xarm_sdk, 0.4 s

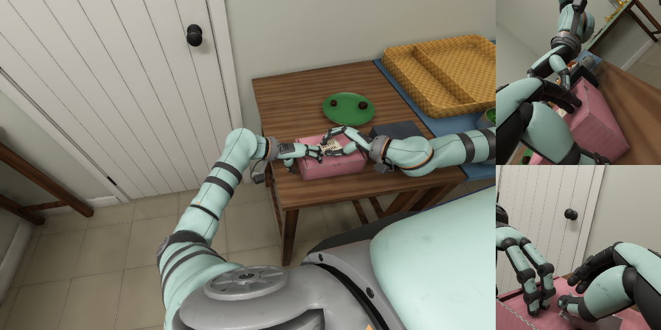R 417 -69 85, 34 66 -67, 88 3 47, 15, tips 15 27 104, 18 54 106, 3 55 105. L 404 -3 53, -7 -44 -89, 14 88 -45, 67, tips 12 0 104, 18 -79 105, 4 -81 105. Base. Camera 50 226 614, 59 -11 -80, -30 -95 -9
right.set_servo_cartesian([416.7, -69.1, 85.4, 145.0, -34.8, 113.6])
right.set_gripper_position(156)
right.move_thumb(15.4, 27.3, 104.0)
right.move_index(17.7, 54.5, 105.5)
right.move_middle(3.1, 54.9, 105.0)
left.set_servo_cartesian([404.2, -2.5, 52.7, -153.5, 0.1, 170.8])
left.set_gripper_position(710)
left.move_thumb(12.3, 0.1, 104.0)
left.move_index(18.0, -79.1, 105.4)
left.move_middle(3.7, -80.6, 105.0)
base.move(0.0, 0.0, 0.0)

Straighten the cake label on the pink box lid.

right.set_servo_cartesian([414.9, -73.5, 80.2, 147.1, -36.4, 112.9])
right.set_gripper_position(329)
right.move_thumb(1.6, 10.4, 104.4)
right.move_index(17.9, 54.1, 104.8)
left.set_servo_cartesian([404.2, -1.7, 46.6, -154.8, -0.3, 170.8])
left.set_gripper_position(552)
left.move_thumb(12.3, 0.1, 104.1)
left.move_index(18.2, -78.4, 105.4)
left.move_middle(3.7, -63.9, 104.4)
base.move(0.0, 0.1, 0.0)
